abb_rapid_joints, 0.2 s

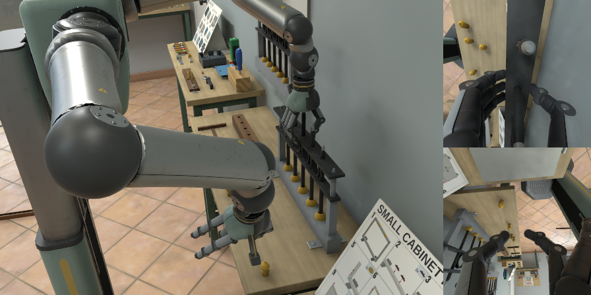R joints 74 89 -107 125 -46 8 -60, 320 -299 997, 1 51 -86, -100 1 -1, 24, tips 0 -22 145, 23 102 129, 0 20 147, -23 103 129. L joints 98 7 -121 76 -63 15 -21, 590 49 1033, 0 0 -100, 100 0 0, 36, tips 0 28 145, 23 -25 147, 0 -25 147, -23 -25 147. Torso joints 909. Base. Camera 178 -1009 1618, 14 87 -48, 98 -20 -8
T_ROB_R: MoveAbsJ [74.3,89.4,-107.3,124.8,-46.2,7.7,-60.3], vmax, fine, tool0;
T_ROB_R: g_MoveTo 24.3;
T_ROB_R: Set_thumb [0.0,-22.1,144.7];
T_ROB_R: Set_index [23.0,102.4,129.0];
T_ROB_R: Set_middle [0.0,20.0,146.8];
T_ROB_R: Set_ring [-23.0,102.8,128.9];
T_ROB_L: MoveAbsJ [98.4,7.4,-121.1,75.5,-62.7,14.8,-20.5], vmax, fine, tool0;
T_ROB_L: g_MoveTo 35.6;
T_ROB_L: Set_thumb [0.0,28.0,144.7];
T_ROB_L: Set_index [23.0,-25.3,146.9];
T_ROB_L: Set_middle [0.0,-25.3,147.2];
T_ROB_L: Set_ring [-23.0,-25.4,146.6];
Set_torso [909.3];
Set_base [0.0,0.0,0.0];

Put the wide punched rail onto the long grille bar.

T_ROB_R: MoveAbsJ [74.2,89.5,-107.3,124.9,-46.1,7.7,-60.4], vmax, fine, tool0;
T_ROB_R: g_MoveTo 24.2;
T_ROB_R: Set_thumb [0.0,-22.5,144.9];
T_ROB_R: Set_middle [0.0,19.2,146.4];
T_ROB_L: MoveAbsJ [98.6,7.5,-120.9,75.8,-62.8,14.7,-20.4], vmax, fine, tool0;
T_ROB_L: g_MoveTo 21.0;
T_ROB_L: Set_thumb [0.0,3.3,135.3];
T_ROB_L: Set_index [23.0,-10.9,142.8];
T_ROB_L: Set_middle [0.0,-9.8,142.2];
T_ROB_L: Set_ring [-23.0,-12.1,142.7];
Set_base [0.1,0.1,0.0];
